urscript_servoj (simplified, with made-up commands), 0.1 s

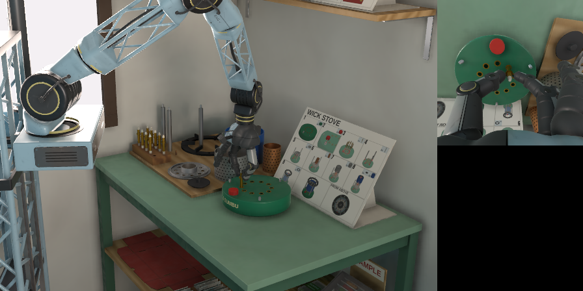R joints 11 50 38 113 -49 35 -61, 615 213 910, -3 5 -100, -51 86 6, 16, tips 0 -21 175, 30 101 173, 0 18 178, -30 101 173. Torso joints 610. Base. Camera 386 -1726 1717, 7 94 -34, 100 -8 1
servoj([0.1834, 0.8757, 0.6676, 1.9778, -0.8521, 0.6030, -1.0599])
rq_move(228)
set_thumb([0.000, -0.021, 0.175])
set_index([0.030, 0.101, 0.173])
set_middle([0.000, 0.018, 0.178])
set_ring([-0.030, 0.101, 0.173])
set_torso([0.610])
set_base([0.000, 0.000, 0.0000])

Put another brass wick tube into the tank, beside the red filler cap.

servoj([0.2010, 0.8505, 0.6928, 1.9823, -0.8268, 0.6263, -1.0780])
rq_move(227)
set_index([0.030, 0.120, 0.161])
set_middle([0.000, 0.019, 0.178])
set_ring([-0.030, 0.117, 0.163])
set_base([0.000, 0.000, -0.0003])
